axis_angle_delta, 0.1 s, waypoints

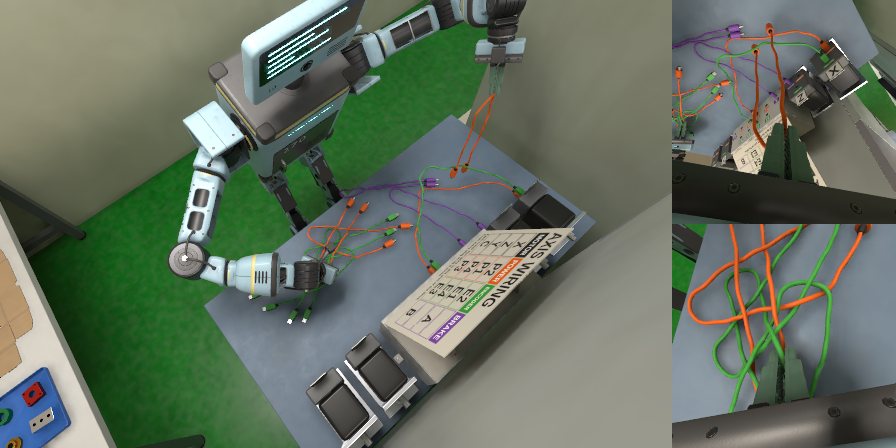R 434 -203 53, -20 43 -88, 91 41 -1, 5. L 474 393 433, 41 -26 -88, 83 50 24, 3. Base. Camera 807 -381 1198, -37 23 -90, 64 76 -7

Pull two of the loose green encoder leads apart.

right position: 0.0 0.0 0.0; rotation: -0.86 -0.50 -0.09 0.6; gripper: 0.0
left position: 0.0 0.0 0.1; rotation: -0.36 -0.22 -0.91 0.2; gripper: 0.0
base: -0.1 0.0 0.0
